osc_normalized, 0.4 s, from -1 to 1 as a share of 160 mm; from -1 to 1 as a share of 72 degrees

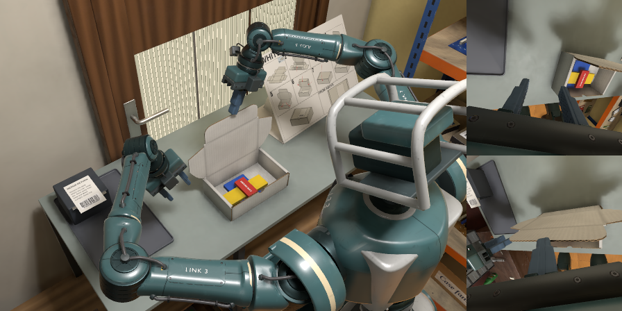R 526 -12 269, 0 38 -93, 0 -93 -38, 0. L 476 216 151, 0 -39 -92, -3 -92 39, 51. Base. Camera -208 584 1059, 54 -44 -72, -63 -78 1

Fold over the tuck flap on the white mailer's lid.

[-0.129, 0.001, -0.063, -0.003, -0.044, 0.001, 1.00, 0.000, 0.000, 0.000, 0.000, 0.000, 0.000, 1.00, 0.000, 0.000, 0.000]
